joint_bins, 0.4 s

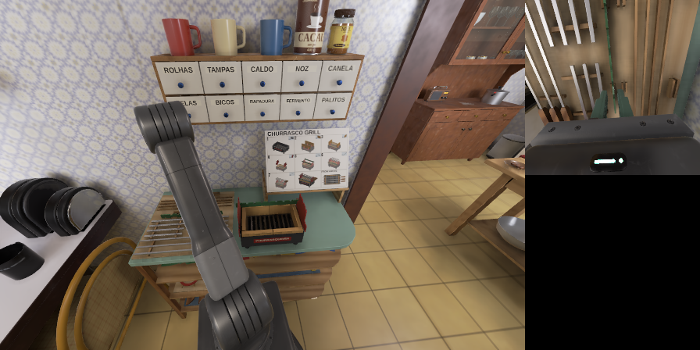R joints -20 50 82 0 48 119, 583 122 88, 0 0 -100, 99 -15 0, 18. Torso joints 494. Base. Camera -83 -19 749, 77 -18 -61, -23 -97 0

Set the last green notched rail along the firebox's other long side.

117 136 119 128 129 139 41 128 128 128 128
